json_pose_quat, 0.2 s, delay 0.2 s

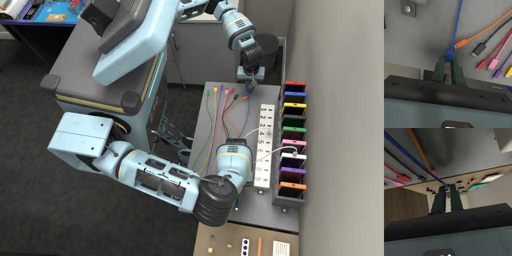R 393 -250 50, 9 -77 -63, 99 11 2, 11. L 390 284 33, 0 -3 -100, -100 -1 0, 14. Base. Camera 425 -454 1025, -23 44 -87, 97 20 -16
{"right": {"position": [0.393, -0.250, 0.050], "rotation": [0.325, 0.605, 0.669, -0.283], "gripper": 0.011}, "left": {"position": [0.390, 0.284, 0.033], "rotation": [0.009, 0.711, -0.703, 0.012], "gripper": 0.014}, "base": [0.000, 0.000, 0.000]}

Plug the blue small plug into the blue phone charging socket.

{"right": {"position": [0.387, -0.197, 0.126], "rotation": [0.247, 0.642, 0.693, -0.214], "gripper": 0.000}, "left": {"position": [0.378, 0.270, 0.090], "rotation": [0.045, 0.710, -0.701, 0.045], "gripper": 0.000}}
